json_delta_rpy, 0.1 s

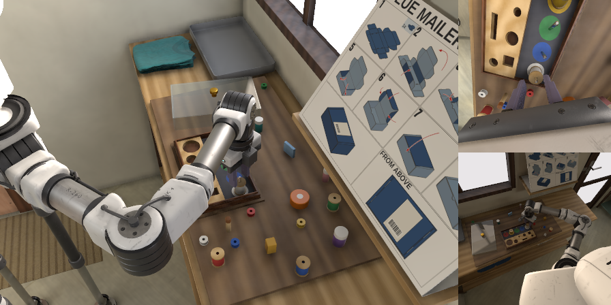R 689 120 83, 0 1 -100, 66 75 1, 36. Base. Camera 700 -580 877, -3 70 -71, 100 2 -3

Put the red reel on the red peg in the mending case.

{"arm": {"position": {"x": -4.6, "y": -17.1, "z": 12.2}, "grip": 0.42}}
